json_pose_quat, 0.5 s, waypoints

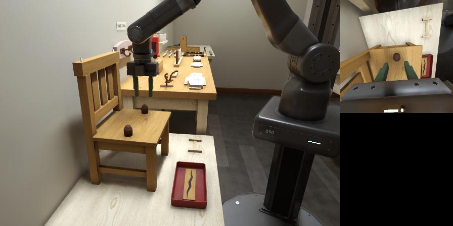R 276 -528 272, 0 0 -100, -41 91 0, 44. Base. Camera 942 35 531, -78 -51 -37, -55 83 1
{"arm": {"position": [0.276, -0.528, 0.272], "rotation": [0.002, -0.209, 0.978, 0.001], "gripper": 0.044}, "base": [0.000, 0.000, 0.000]}

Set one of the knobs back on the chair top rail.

{"arm": {"position": [0.274, -0.527, 0.206]}}
